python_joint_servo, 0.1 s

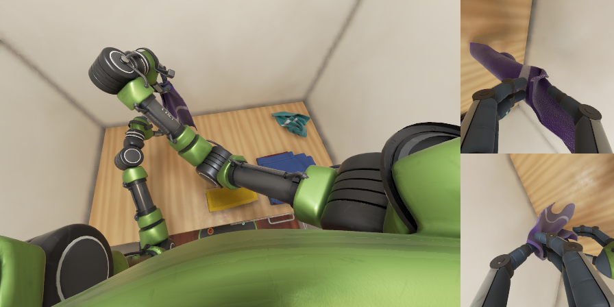R joints -46 45 93 -58 -95 -139, 616 116 1292, 40 -14 -91, -83 37 -42, 0, tips 0 -4 146, 12 4 146, -12 5 148. L joints 10 -8 121 50 -31 157, 599 193 1127, 71 -41 -57, 67 12 73, 32, tips 0 24 146, 12 -24 146, -12 -25 146. Torso joints 737. Base. Head -12 64. Camera 94 -11 1722, 43 -9 -90, -21 -98 0
right.servo_j([-0.796, 0.780, 1.617, -1.006, -1.653, -2.425])
right.gripper.move(0.000)
right.move_thumb(0.000, -0.004, 0.146)
right.move_index(0.012, 0.004, 0.146)
right.move_middle(-0.012, 0.005, 0.148)
left.servo_j([0.169, -0.137, 2.119, 0.866, -0.545, 2.736])
left.gripper.move(0.032)
left.move_thumb(0.000, 0.024, 0.146)
left.move_index(0.012, -0.024, 0.146)
left.move_middle(-0.012, -0.025, 0.146)
torso.move(0.737)
base.move(0.000, 0.000, 0.000)
head.move(-0.211, 1.116)

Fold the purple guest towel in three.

right.move_thumb(0.000, 0.026, 0.125)
right.move_index(0.012, -0.020, 0.133)
right.move_middle(-0.012, -0.020, 0.132)
left.servo_j([0.168, -0.137, 2.119, 0.865, -0.544, 2.737])
left.gripper.move(0.022)
left.move_thumb(0.000, 0.018, 0.146)
left.move_index(0.012, -0.019, 0.146)
left.move_middle(-0.012, -0.020, 0.146)
